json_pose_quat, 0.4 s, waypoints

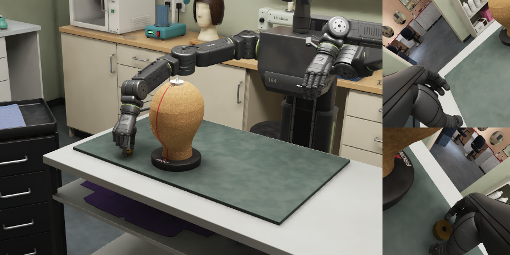R 736 -253 889, -1 0 -100, 94 34 -1, 31, tips 13 9 105, 13 70 105, 5 37 63, -8 34 56, -18 33 50. L 471 243 1122, 0 -1 -100, -100 -1 0, 45, tips 13 -10 104, 18 -68 105, 3 -68 106, -11 -69 102, -23 -70 91. Base. Camera 1912 843 1591, -76 -54 -36, -59 81 2
{"right": {"position": [0.736, -0.253, 0.889], "rotation": [0.004, -0.573, -0.819, 0.003], "gripper": 0.031, "thumb": [0.013, 0.009, 0.105], "index": [0.013, 0.070, 0.105], "middle": [0.005, 0.037, 0.063], "ring": [-0.008, 0.034, 0.056], "little": [-0.018, 0.033, 0.050]}, "left": {"position": [0.471, 0.243, 1.122], "rotation": [0.002, 0.709, -0.705, 0.003], "gripper": 0.045, "thumb": [0.013, -0.010, 0.104], "index": [0.018, -0.068, 0.105], "middle": [0.003, -0.068, 0.106], "ring": [-0.011, -0.069, 0.102], "little": [-0.023, -0.070, 0.091]}, "base": [0.000, 0.000, 0.000]}

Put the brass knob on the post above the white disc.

{"right": {"position": [0.736, -0.253, 0.883], "rotation": [0.004, -0.573, -0.819, 0.002], "gripper": 0.028, "thumb": [0.013, 0.012, 0.105], "index": [0.013, 0.066, 0.105], "ring": [-0.009, 0.034, 0.055]}, "left": {"index": [0.018, -0.069, 0.105], "middle": [0.003, -0.069, 0.105], "ring": [-0.010, -0.068, 0.102], "little": [-0.023, -0.071, 0.091]}}
